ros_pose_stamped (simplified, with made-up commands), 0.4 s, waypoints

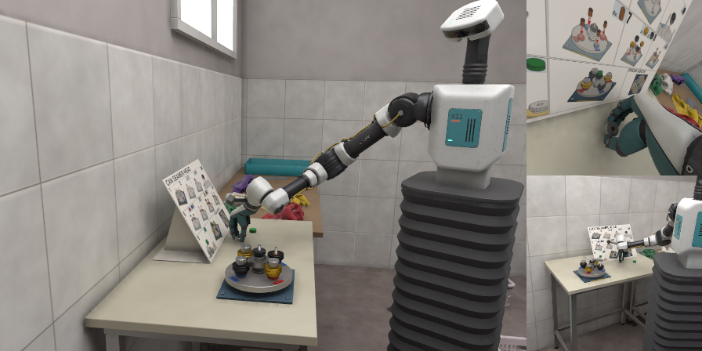R 268 -669 870, 0 0 -100, -33 -94 0, 23, tips 15 27 125, 24 64 126, 6 65 126, -10 40 59, -21 40 53. Base. Camera 1339 199 1379, -80 -57 -20, -58 81 2
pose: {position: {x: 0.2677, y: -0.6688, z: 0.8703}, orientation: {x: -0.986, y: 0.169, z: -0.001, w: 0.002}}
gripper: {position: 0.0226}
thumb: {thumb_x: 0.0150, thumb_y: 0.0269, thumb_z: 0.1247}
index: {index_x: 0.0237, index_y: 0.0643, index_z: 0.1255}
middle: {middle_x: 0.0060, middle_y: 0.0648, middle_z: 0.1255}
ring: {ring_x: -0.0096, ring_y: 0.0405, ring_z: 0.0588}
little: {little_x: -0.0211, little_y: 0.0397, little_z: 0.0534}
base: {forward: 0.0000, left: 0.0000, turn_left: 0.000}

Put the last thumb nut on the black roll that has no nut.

pose: {position: {x: 0.2928, y: -0.6484, z: 0.9302}, orientation: {x: -0.989, y: 0.150, z: -0.002, w: 0.001}}
gripper: {position: 0.0078}
thumb: {thumb_x: 0.0147, thumb_y: 0.0369, thumb_z: 0.1217}
index: {index_x: 0.0235, index_y: 0.0586, index_z: 0.1237}
middle: {middle_x: 0.0060, middle_y: 0.0606, middle_z: 0.1243}
ring: {ring_x: -0.0105, ring_y: 0.0421, ring_z: 0.0569}
little: {little_x: -0.0212, little_y: 0.0411, little_z: 0.0516}
